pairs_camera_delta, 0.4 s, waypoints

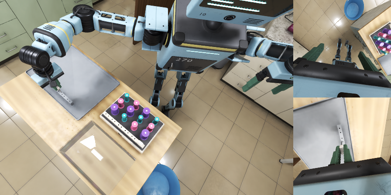R -444 -54 738, -14 46 88, -62 65 -44, 11. L 417 -30 542, -13 46 88, -99 -7 -11, 110. Base. Camera 1692, 13 -46 -88

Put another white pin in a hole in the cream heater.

R: position x=+74 y=+18 z=-51 rotation rx=+0.7 ry=+0.6 rz=-0.1 grip=-11 | L: position x=+0 y=+0 z=+0 | base forward=+0 left=+0 turn_left=+0.0
